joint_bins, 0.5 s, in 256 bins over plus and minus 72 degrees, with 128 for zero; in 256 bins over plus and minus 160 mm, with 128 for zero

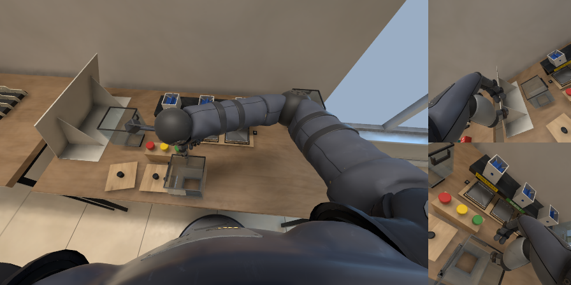R joints 69 10 -82 118 49 -114 112, 381 36 945, -20 6 -98, 95 -25 -21, 22, tips 15 28 124, 23 65 125, 7 65 126, -10 40 66, -21 39 59. L joints 124 106 -89 128 91 -72 15, 399 410 1176, 25 -4 -97, -95 16 -25, 16, tips 15 -31 124, 24 -62 125, 7 -62 125, -9 -40 66, -21 -39 60. Torso joints 709. Base. Camera 118 -11 1405, 52 -8 -85, -16 -99 0

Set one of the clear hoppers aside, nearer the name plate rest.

132 129 119 127 129 136 133 59 128 128 128 128 128 128 128 128 128 128 128 128 128 128 128 128 128 128 128 128 128 128 43 128 128 128 128 128 128 128 128 128 128 128 128 128 128 128 129 128 128 128
